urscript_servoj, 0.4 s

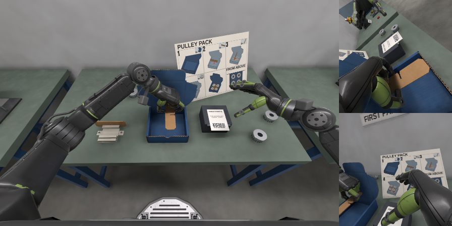R joints -4 59 4 117 94 -34 16, 462 -246 199, 23 77 -60, 94 0 35, 96, tips 15 -12 123, 21 106 124, 4 106 125, -13 107 122, -28 104 102. L joints 56 20 -54 86 77 -77 -36, 482 -4 101, 0 0 -100, -3 100 0, 23, tips 17 -20 107, 17 -72 108, 6 -45 63, -10 -43 56, -22 -42 51. Torso joints 439. Base. Head 0 52. Camera 98 -2 581, 62 0 -78, 0 -100 0
servoj([-0.0748, 1.0316, 0.0765, 2.0439, 1.6410, -0.5882, 0.2728]) # right
rq_move(0) # right
set_thumb([0.015, -0.012, 0.123]) # right
set_index([0.021, 0.106, 0.124]) # right
set_middle([0.004, 0.106, 0.125]) # right
set_ring([-0.013, 0.107, 0.122]) # right
set_little([-0.028, 0.104, 0.102]) # right
servoj([0.9850, 0.3455, -0.9432, 1.5081, 1.3496, -1.3506, -0.6318]) # left
rq_move(193) # left
set_thumb([0.017, -0.020, 0.107]) # left
set_index([0.017, -0.072, 0.108]) # left
set_middle([0.006, -0.045, 0.063]) # left
set_ring([-0.010, -0.043, 0.056]) # left
set_little([-0.022, -0.042, 0.051]) # left
set_torso([0.439])
set_base([0.000, 0.000, 0.0000])
set_head([-0.0001, 0.8999])

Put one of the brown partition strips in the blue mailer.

set_index([0.023, 0.106, 0.124]) # right
set_middle([0.005, 0.106, 0.125]) # right
set_ring([-0.013, 0.069, 0.118]) # right
set_little([-0.026, 0.084, 0.109]) # right
servoj([0.9815, 0.3495, -0.9429, 1.5128, 1.3494, -1.3496, -0.6317]) # left
rq_move(234) # left
set_thumb([0.017, -0.025, 0.106]) # left
set_index([0.018, -0.066, 0.106]) # left
set_middle([0.006, -0.044, 0.063]) # left
set_base([0.000, 0.000, 0.0001])
